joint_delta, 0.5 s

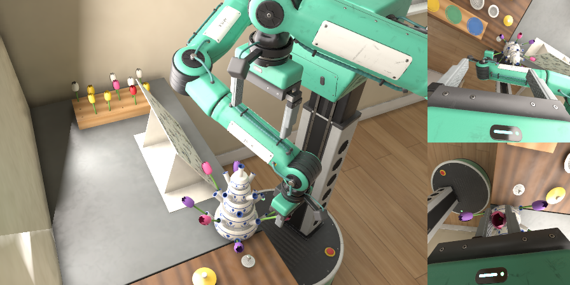R joints 80 -15 -109 82 84 -77 8, 410 205 998, 0 -9 -100, 100 2 -1, 24. L joints 116 40 -89 100 -67 103 -117, 541 181 1419, 1 -1 -100, 0 -100 1, 110. Torso joints 833. Base. Camera 980 517 1862, -50 -52 -69, -73 68 2

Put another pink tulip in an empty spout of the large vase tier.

R495501497502495503503499 B500500500
